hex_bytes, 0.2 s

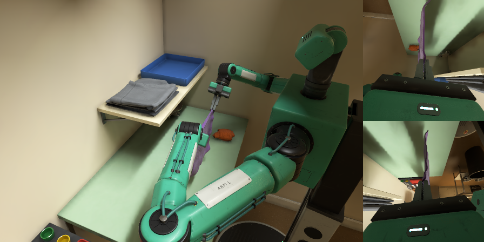R 172 620 1032, -34 75 -56, 92 14 -37, 3. L 73 625 780, 18 70 69, -92 -14 37, 3. Base. Camera 953, 1 56 83, 100 -2 0

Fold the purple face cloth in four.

80680B808800800800FE38097F1818800800800FFF800800800
